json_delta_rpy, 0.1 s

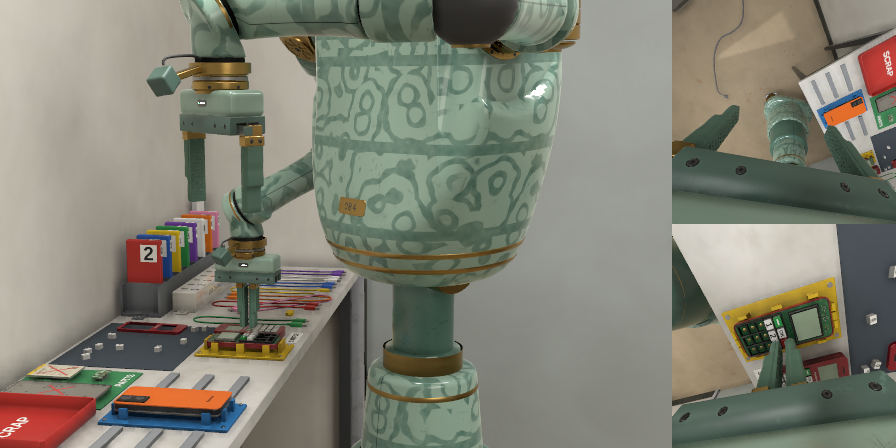R 99 -356 54, 0 0 -100, 62 -78 0, 6. L 441 135 360, 0 0 -100, 0 -100 0, 110. Base. Camera 1001 1069 503, -60 -78 -16, -79 61 0

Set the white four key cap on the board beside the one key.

{"right": {"position": {"x": 14.9, "y": -12.3, "z": 2.4}, "rotation": {"roll": 0.1, "pitch": 0.0, "yaw": -6.4}, "grip": 0.19}}
